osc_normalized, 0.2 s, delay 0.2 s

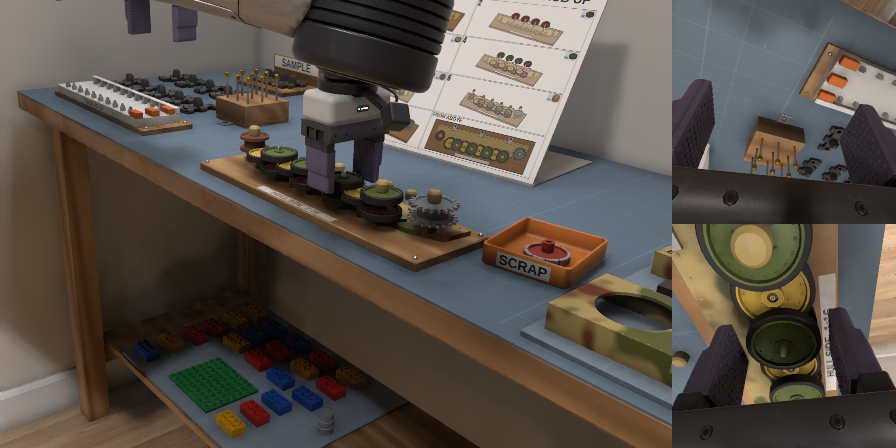R 382 -389 56, 0 0 -100, -98 20 0, 61. L 448 18 180, 0 0 -100, 0 100 0, 94. Base. Camera -296 -889 323, 74 56 -37, 61 -79 4

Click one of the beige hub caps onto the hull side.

[0.088, 0.068, 0.124, 0.003, 0.002, 0.002, 0.40, 0.000, 0.000, 0.000, 0.000, 0.000, 0.000, -1.00, 0.000, 0.000, 0.000]
